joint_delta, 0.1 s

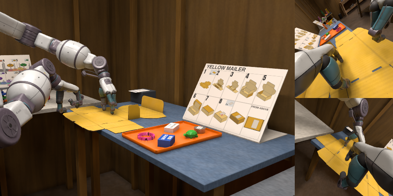R joints 23 20 -48 124 -10 -79 42, 493 45 46, 14 3 -99, 97 21 14, 30, tips 24 23 133, 25 93 135, 8 54 93. L joints 83 35 -96 80 109 -45 -61, 692 58 21, 0 0 -100, -1 100 0, 47, tips 20 -12 152, 21 -104 153, 9 -54 93. Torso joints 530. Base. Camera 25 -1269 362, 56 81 -19, 82 -57 0

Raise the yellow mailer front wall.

R503499502499503499498501t500500500i500500500m500499499 L495496499491500502491485t497495500i499502500m500500500 T499 B500500500
